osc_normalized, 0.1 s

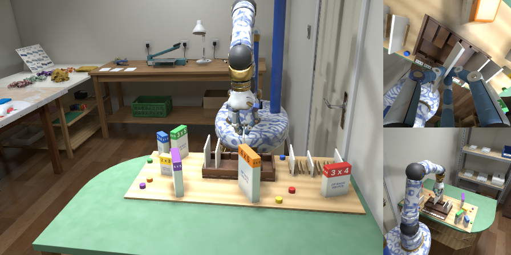R 460 14 163, -5 3 -100, 0 -100 -3, 2, tips 0 -12 146, 7 5 145, -5 5 145. Base. Camera 1473 51 596, -91 -19 -38, -18 98 -5

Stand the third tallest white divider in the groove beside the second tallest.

[0.012, -0.095, -0.041, 0.000, 0.000, 0.000, 1.00, 0.000, 0.000, 0.000, 0.000, 0.000, 0.000, 0.000, 0.000, 0.000, 0.000, 0.000, 0.000]
